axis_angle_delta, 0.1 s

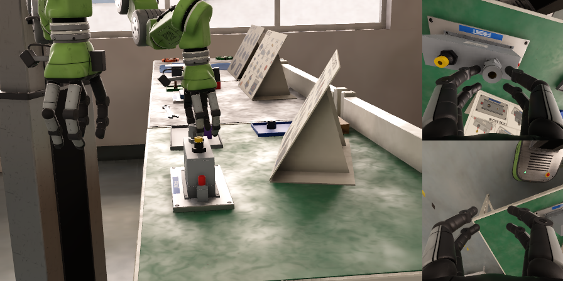R 316 -471 207, 0 1 -100, -11 99 1, 52, tips 18 -34 147, 18 34 146, -18 34 147, -18 -33 146. L 359 -62 128, 5 4 -100, -61 79 0, 42, tips 18 29 147, 18 -29 147, -18 -29 146, -18 29 146. Base. Camera 843 -1201 412, -37 90 -24, 93 37 -3

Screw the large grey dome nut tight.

right position: 0.0 0.0 0.0; gripper: 5.2; index: 0.0 0.0 0.1; middle: 0.0 0.0 0.0; ring: 0.0 0.0 0.0
left position: -0.6 0.5 0.0; rotation: 0.00 0.00 1.00 27.4; thumb: 0.0 0.0 0.0; middle: 0.0 0.0 0.0; ring: 0.0 0.0 0.0
base: 0.0 0.0 0.0
